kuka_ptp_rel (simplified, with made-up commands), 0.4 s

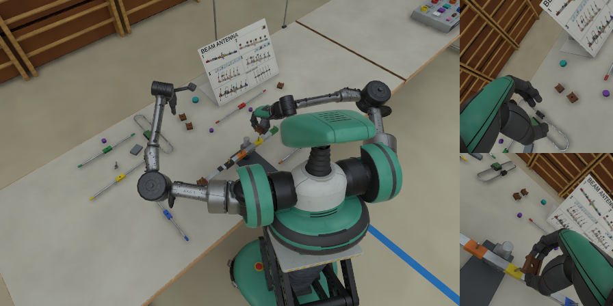R joints 117 24 -85 119 70 -79 67, 441 77 178, -1 -1 -100, 86 51 -1, 27, tips 16 26 124, 24 68 125, 6 68 125, -10 43 56, -22 42 51. L joints 99 76 -58 96 79 -80 18, 579 412 238, 0 -1 -100, -100 -1 0, 37, tips 15 -21 124, 24 -73 125, 6 -73 125, -10 -40 66, -21 -39 59. Torso joints 131. Base. Camera -353 353 1157, 58 -11 -81, -20 -98 -2

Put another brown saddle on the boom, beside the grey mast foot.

R: PTP_REL {A1 -1.10, A2 -0.23, A3 -1.05, A4 0.25, A5 -1.75, A6 0.66, A7 0.68}
R: GRIP(12.2)
L: PTP_REL {A1 0.04, A2 -0.07, A3 -0.01, A4 0.03, A5 -0.06, A6 -0.07, A7 0.07}
L: GRIP(36.8)
